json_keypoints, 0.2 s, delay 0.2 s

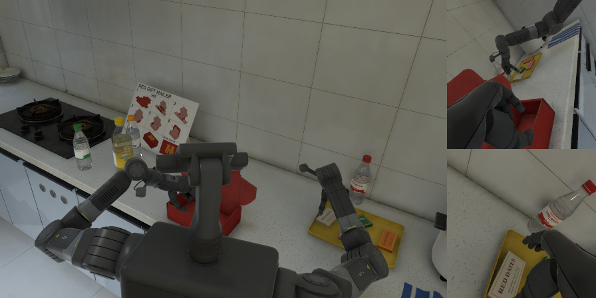R 672 -288 868, 0 -1 -100, 90 -45 0, 96, tips 15 -15 122, 21 109 123, 4 109 124, -12 110 120, -28 107 101. L 412 172 944, 11 -35 -93, -32 88 -36, 19, tips 15 -23 124, 16 -71 125, 6 -43 75, -10 -40 66, -21 -39 59. Base. Camera -428 -145 1702, 84 21 -51, 27 -96 4
{"right": {"points": [671.6, -287.2, 988.2, 619.7, -262.1, 868.0, 723.6, -313.8, 868.4], "thumb": [14.6, -15.0, 121.8], "index": [21.0, 108.7, 122.8], "middle": [3.9, 108.9, 124.1], "ring": [-12.4, 109.6, 120.2], "little": [-27.9, 106.6, 100.7]}, "left": {"points": [399.8, 213.6, 1056.3, 406.3, 188.9, 937.4, 418.6, 154.8, 951.6], "thumb": [15.2, -23.2, 124.0], "index": [15.5, -70.7, 125.0], "middle": [5.9, -43.5, 74.6], "ring": [-10.0, -40.0, 65.8], "little": [-21.5, -38.7, 59.5]}, "base": [0.0, 0.0, 0.000]}

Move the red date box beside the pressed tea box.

{"right": {"points": [673.9, -288.1, 958.0, 622.2, -262.7, 837.9, 725.2, -315.1, 838.1], "thumb": [14.6, -15.1, 121.8], "index": [20.9, 108.3, 122.7], "middle": [3.9, 108.9, 124.0], "ring": [-12.5, 109.6, 120.3], "little": [-28.0, 108.0, 99.5]}, "left": {"points": [400.1, 213.8, 1056.1, 406.6, 189.1, 937.3, 418.9, 154.9, 951.5], "thumb": [15.4, -23.5, 124.0], "index": [15.3, -71.4, 125.0], "middle": [6.3, -43.8, 75.2], "ring": [-10.0, -40.0, 65.7], "little": [-20.8, -38.9, 58.7]}, "base": [0.1, -0.1, 0.000]}
